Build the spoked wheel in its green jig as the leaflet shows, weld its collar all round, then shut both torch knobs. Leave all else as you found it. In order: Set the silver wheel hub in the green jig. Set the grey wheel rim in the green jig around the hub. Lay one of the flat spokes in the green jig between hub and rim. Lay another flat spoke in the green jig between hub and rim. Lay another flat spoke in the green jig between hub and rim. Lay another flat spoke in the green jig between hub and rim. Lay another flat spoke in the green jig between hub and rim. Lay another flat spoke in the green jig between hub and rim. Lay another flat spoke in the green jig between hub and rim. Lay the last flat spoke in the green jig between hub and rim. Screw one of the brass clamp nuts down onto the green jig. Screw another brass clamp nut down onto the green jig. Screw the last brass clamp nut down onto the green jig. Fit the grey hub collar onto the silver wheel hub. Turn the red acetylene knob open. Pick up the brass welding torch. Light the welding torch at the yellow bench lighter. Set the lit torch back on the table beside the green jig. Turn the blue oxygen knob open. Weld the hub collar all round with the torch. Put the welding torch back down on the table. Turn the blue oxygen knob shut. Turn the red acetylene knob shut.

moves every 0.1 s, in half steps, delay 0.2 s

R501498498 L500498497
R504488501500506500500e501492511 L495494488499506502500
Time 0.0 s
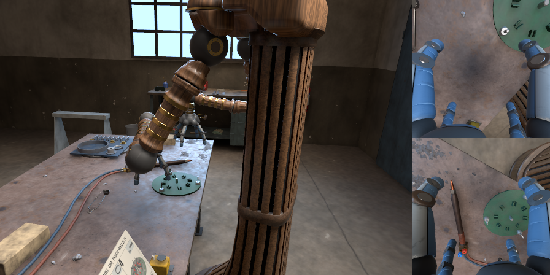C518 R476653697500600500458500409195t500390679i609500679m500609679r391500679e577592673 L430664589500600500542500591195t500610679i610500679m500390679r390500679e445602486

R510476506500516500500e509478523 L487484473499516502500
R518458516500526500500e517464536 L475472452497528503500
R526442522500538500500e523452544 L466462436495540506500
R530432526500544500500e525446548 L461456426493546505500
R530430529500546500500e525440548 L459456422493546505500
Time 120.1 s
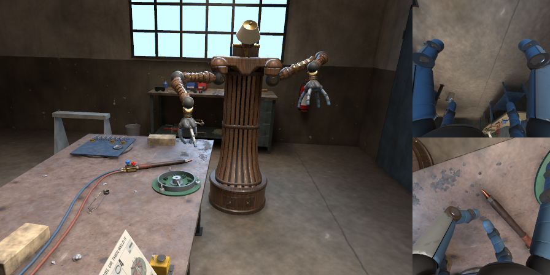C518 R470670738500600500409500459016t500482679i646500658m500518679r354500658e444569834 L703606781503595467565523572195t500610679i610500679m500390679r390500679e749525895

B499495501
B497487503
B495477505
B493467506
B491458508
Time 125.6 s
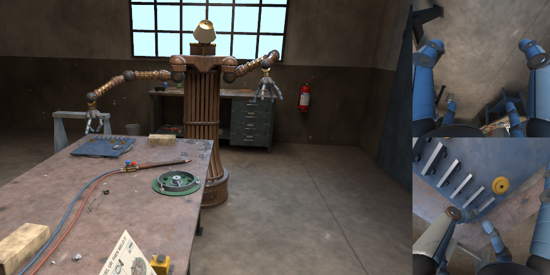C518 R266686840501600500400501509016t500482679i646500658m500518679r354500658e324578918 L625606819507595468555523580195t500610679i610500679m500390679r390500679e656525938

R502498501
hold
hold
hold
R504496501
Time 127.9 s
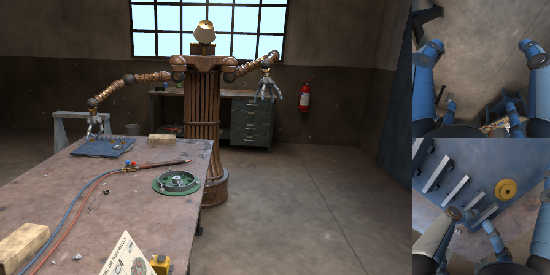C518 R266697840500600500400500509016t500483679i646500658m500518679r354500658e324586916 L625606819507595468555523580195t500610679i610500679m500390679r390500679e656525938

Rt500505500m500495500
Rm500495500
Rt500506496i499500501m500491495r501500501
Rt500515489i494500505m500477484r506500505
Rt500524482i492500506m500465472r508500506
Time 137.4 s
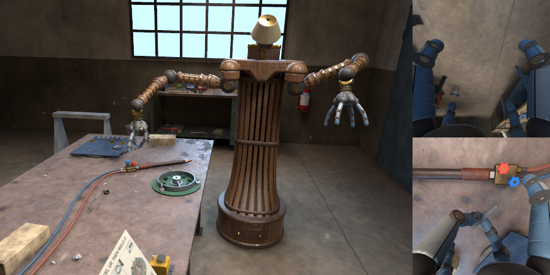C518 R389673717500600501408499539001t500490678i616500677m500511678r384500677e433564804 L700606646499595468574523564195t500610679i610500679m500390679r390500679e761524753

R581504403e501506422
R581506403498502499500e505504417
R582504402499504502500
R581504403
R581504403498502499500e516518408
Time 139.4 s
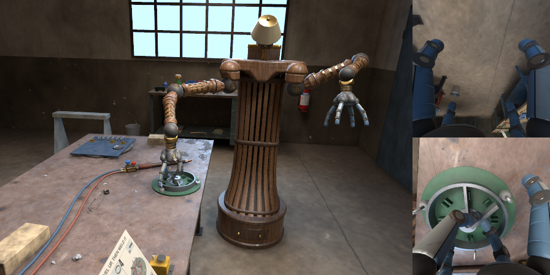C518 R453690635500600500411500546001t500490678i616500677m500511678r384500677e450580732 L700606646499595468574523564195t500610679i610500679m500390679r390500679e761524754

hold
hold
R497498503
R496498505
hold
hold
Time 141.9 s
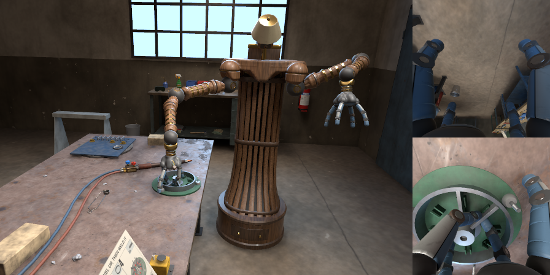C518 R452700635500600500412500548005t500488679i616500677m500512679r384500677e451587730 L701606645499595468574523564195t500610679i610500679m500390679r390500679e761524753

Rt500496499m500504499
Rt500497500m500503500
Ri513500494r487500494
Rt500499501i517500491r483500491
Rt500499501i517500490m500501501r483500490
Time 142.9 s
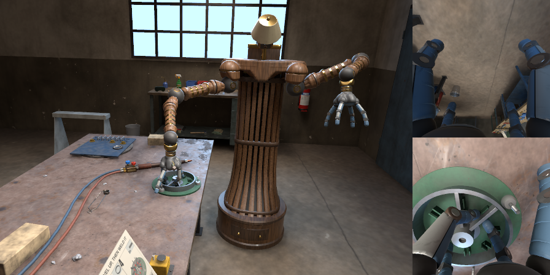C518 R452701634499600499412500548015t500483679i640500662m500517679r378500674e451587730 L700606645499595468574523564195t500610679i610500679m500390679r390500679e761524754

R503468505r477500483
R503442505i501500499r480500484e497464500
R500418503i502500498r496500496
R499404502t500499500i503500497r496500497
R500402500i503500497r499500499e496448507
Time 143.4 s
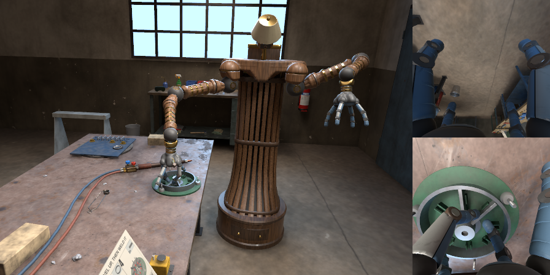C518 R452695635500600500412500548015t500483679i642500661m500517679r356500659e450582731 L700606646499595468574523564195t500610679i610500679m500390679r390500679e761524754

R502416501r499500499e500456500
R502438501i502500499e502470501
R500464503e503486497
R499484502e504494495
hold
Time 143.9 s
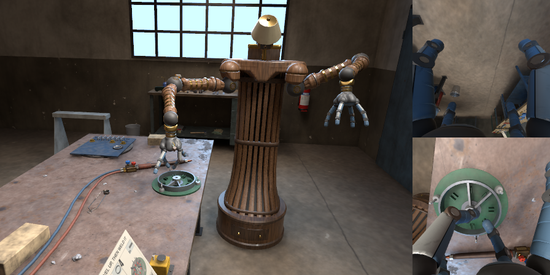C518 R452671635499600500412500548016t500482679i647500657m500517679r353500657e448568735 L701606645499595468574523564195t500610679i610500679m500390679r390500679e761524754

R499500502
hold
B498500500
B493498501
B485496503
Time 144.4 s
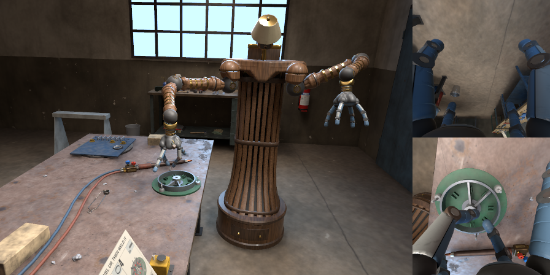C518 R452670635500600500412500548016t500482679i646500657m500517679r354500657e448568734 L700606645499595468574523564195t500610679i610500679m500390679r390500679e761524754

B476494504
B468492505
B462490506
B455488507
B450487508
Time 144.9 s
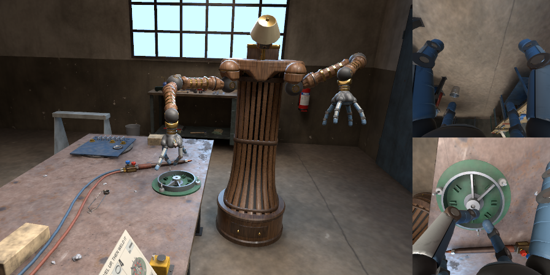C518 R454670645500600500412500547016t500482679i646500657m500517679r354500657e448567747 L702606659499595468573523565195t500610679i610500679m500390679r390500679e761524772

B445486509
B441485509
B437483509
B434483510
B433482511
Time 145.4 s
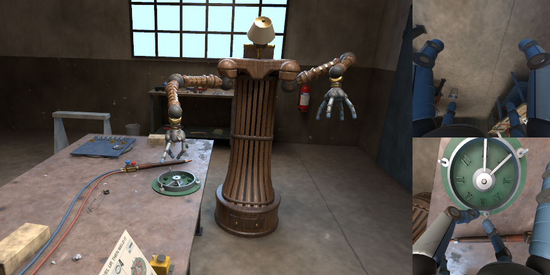C518 R456670668500600501410500544016t500482679i646500657m500517679r354500657e447567767 L704606689500595468571523567195t500610679i610500679m500390679r390500679e759524800

B433482511
B434483511
B435483510
B437483509
B441485509
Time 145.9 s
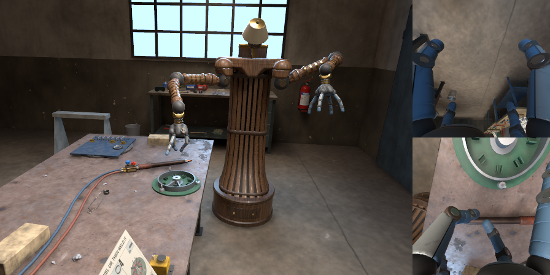C518 R458670700500600500409500540016t500482679i646500657m500517679r354500657e446568799 L704606731501595468568523569195t500610679i610500679m500390679r390500679e756524844

B446486509
B451487508
B456489507
B463491506
B470492505
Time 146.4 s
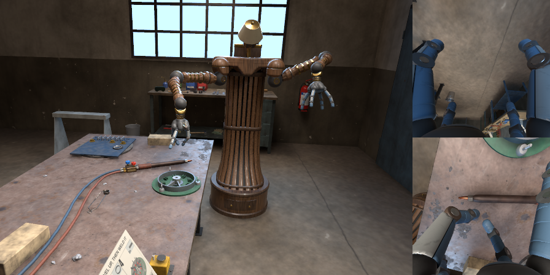C518 R458670728500600500407500537016t500482679i646500657m500517679r354500657e443568826 L704606768502595467566523572195t500610679i610500679m500390679r390500679e751524881

B477494504
B485496502
hold
B498496501
B498488503
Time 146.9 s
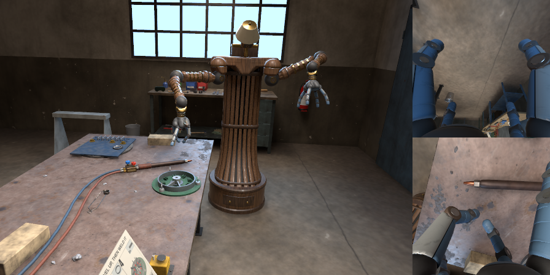C518 R459670741500600500407500536016t500482679i646500657m500517679r354500657e442568838 L703606785503595467565523573195t500610679i610500679m500390679r390500679e749524899

B495477506
B492466508
B490457510
B489450511
B488444513
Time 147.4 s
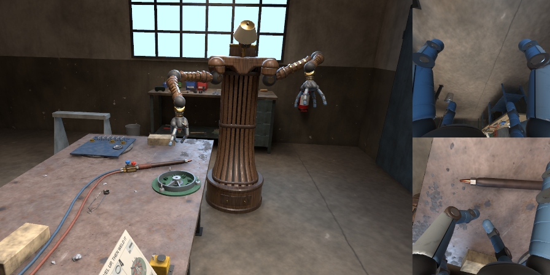C518 R453670741499600501406499534016t500482679i646500657m500517679r354500657e433568839 L697607789503595468563523574195t500610679i610500679m500390679r390500679e740524905

B487440514
B487437515
B487436515
B487437515
B487440514
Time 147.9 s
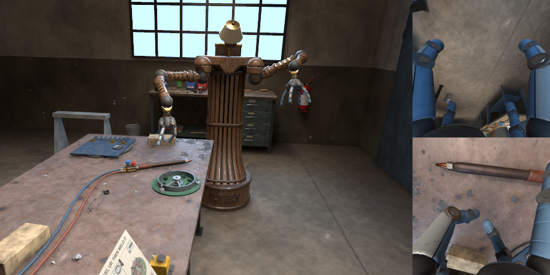C518 R431670742500600500404500529016t500482679i646500657m500517679r354500657e407568839 L672606802505595468559523577195t500610679i610500679m500390679r390500679e710524920

B488444513
B489450512
B491457511
B492466508
B494476506
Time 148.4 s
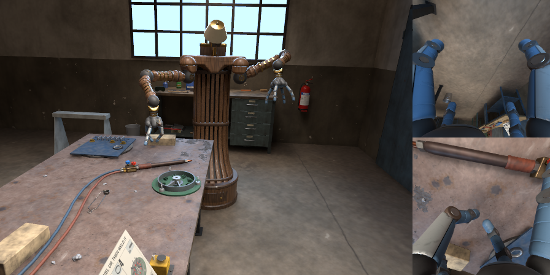C518 R408670742500600500403500524016t500482679i646500657m500517679r354500657e380568837 L646606815507595468555523580195t500610679i610500679m500390679r390500679e678524934

B497487503
hold
hold
hold
hold
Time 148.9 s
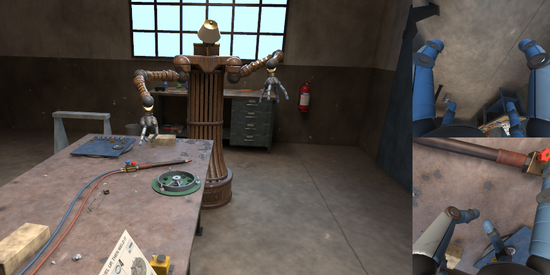C518 R401670741500600500403500522016t500482679i646500657m500517679r354500657e371568836 L637606819508595468554523581195t500610679i610500679m500390679r390500679e666524939

hold
hold
hold
hold
hold
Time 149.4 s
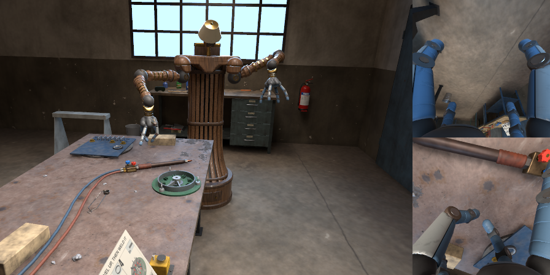C518 R401670741500600500403500522016t500482679i646500657m500517679r354500657e370568836 L637606819507595468554523581195t500610679i610500679m500390679r390500679e667524939

R484498515
R460500531
R433502550500498500500
R414504566500496500500e445492561
R400504575e440490572
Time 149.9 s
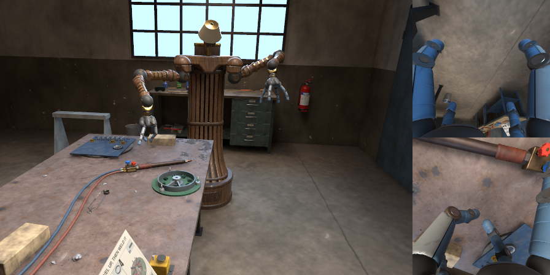C518 R397670744499600500403499523016t500482679i646500657m500517679r354500657e367567840 L638606819507595468554523581195t500610679i610500679m500390679r390500679e667524939

R398504578501496498500e443494575
R397506580501496498500e447496576
R398506578e452500577
R398504578500498500500e456500578
R397504580500496500500e462498578
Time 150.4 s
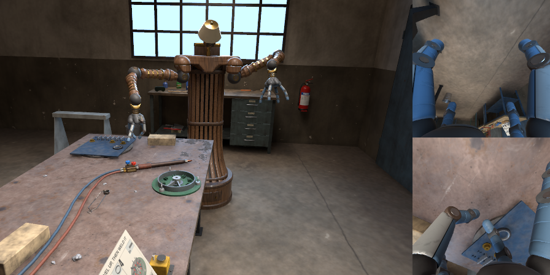C518 R371672765500600500402500519016t500482679i646500657m500517679r354500657e351564861 L637606819507595468554523581195t500610679i610500679m500390679r390500679e667524939

R397504580e467500575
R398504578501498498500e471504573
R398504578502496501500e475506571
R397504580502496501500e479506567
R398504578e483504565
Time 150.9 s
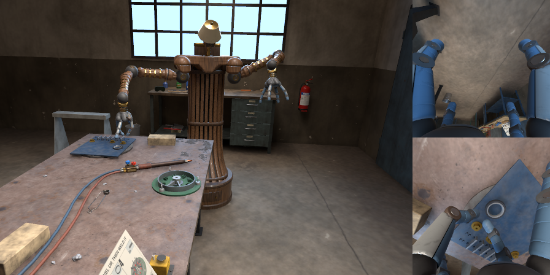C518 R343673787500600500401501516016t500482679i646500657m500517679r354500657e340564884 L637606819507595468554523581195t500610679i610500679m500390679r390500679e667524939

R398504578500498500500e486506562
R399506580500496500500e489508559
R397504580
R398502578502498501500
R399504580502496501500
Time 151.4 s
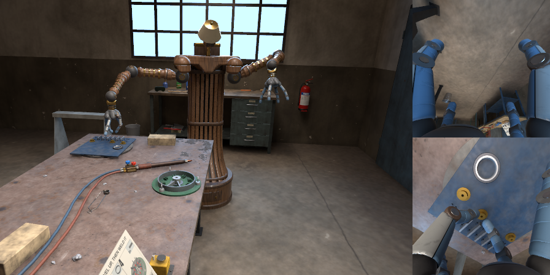C518 R314675809501600500401501512016t500482679i646500657m500517679r354500657e336566904 L637606819507595468554523581195t500610679i610500679m500390679r390500679e667524939

R399504580e497514537
R401506578499498502500e496516529
R409508569e497520519
R426516558500498503500
R460530534
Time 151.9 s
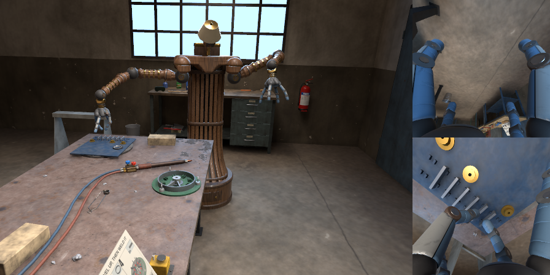C518 R286677831501600500400501509016t500482679i646500657m500517679r354500657e335571916 L637606819507595468554523581195t500610679i610500679m500390679r390500679e667525939

R487540512
R500534500
R503522500
R503508503
R503500503
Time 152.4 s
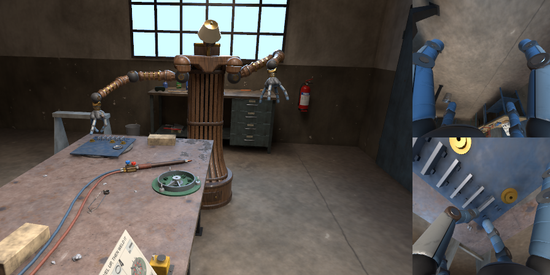C518 R276686839500600500400500509016t500482679i646500657m500517679r354500657e335579917 L637606819507595468554523581195t500610679i610500679m500390679r390500679e667524939

hold
hold
hold
hold
hold
R504496501
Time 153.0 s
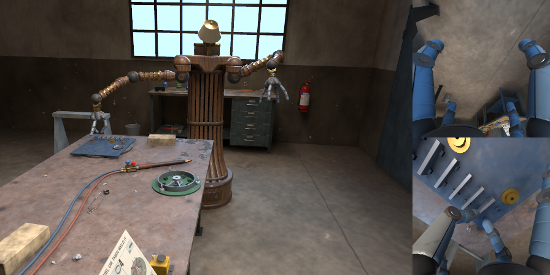C518 R276687839500600500400500509016t500482679i646500657m500517679r354500657e335579917 L637606819507595468554523581195t500610679i610500679m500390679r390500679e667524939

hold
hold
hold
R500516503
R500534503500502500500e502520489
R500536503e502522489
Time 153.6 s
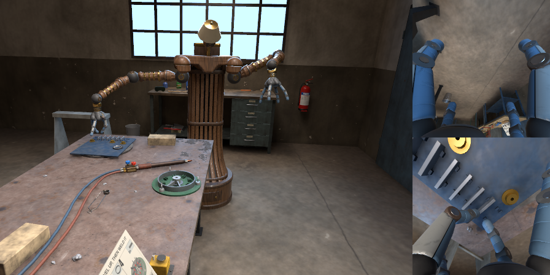C518 R276688839500600500400500509016t500482679i646500657m500517679r354500657e335580916 L637606819507595468554523581195t500610679i610500679m500390679r390500679e667524939

R500526503e501514490
R503522503
R503516503
R500508503
hold
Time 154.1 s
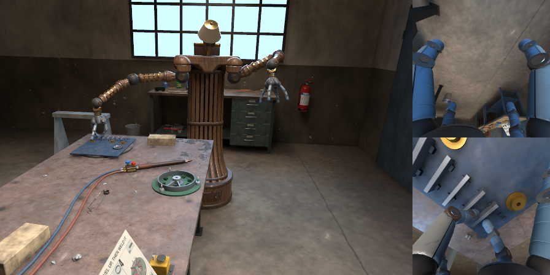C518 R276696839500600500400500509016t500482679i646500657m500517679r354500657e335584914 L637606819507595468554523581195t500610679i610500679m500390679r390500679e667524939

R502496501
Rt500503500m500497500
Rt500505500m500495500
Rt500505500m500495500
Rt500505500m500495500
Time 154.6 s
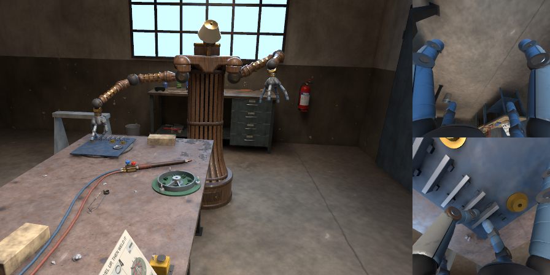C518 R276697839500600500400500509012t500484679i646500657m500515679r354500657e335585914 L637606819507595468554523581195t500610679i610500679m500390679r390500679e667524939

Rt500505500m500494500
Rt500503500m500499500
Rt500509494i498500502m500485490r503500502
Rt500519486i495500505m500471478r506500505
Rt500525481i491500508m500462469r508500506
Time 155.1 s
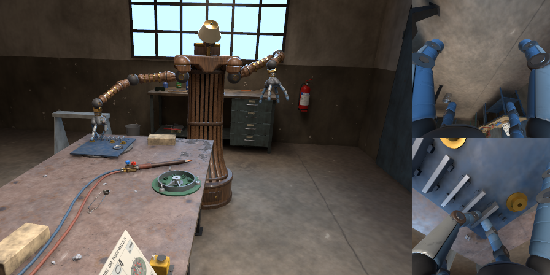C518 R276697839500600500400500509005t500488680i646500658m500513680r354500657e335585914 L637606819507595468554523581195t500610679i610500679m500390679r390500679e667524939

Ri491500507m500464471r508500506
Ri492500506r508500506
Ri492500506r508500506
Ri492500505r508500505
Ri492500505r508500505
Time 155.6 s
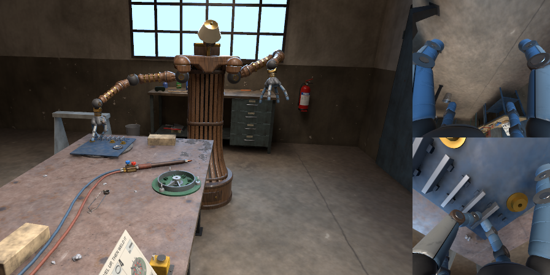C518 R276697839500600500400500509001t500490678i635500667m500511678r365500666e335585914 L637606819507595468554523581195t500610679i610500679m500390679r390500679e667524939

Rr508500505
R502488501i494500504r508500505
R502472501i494500503r509500505
R500448503
R502426504i498500501r505500502
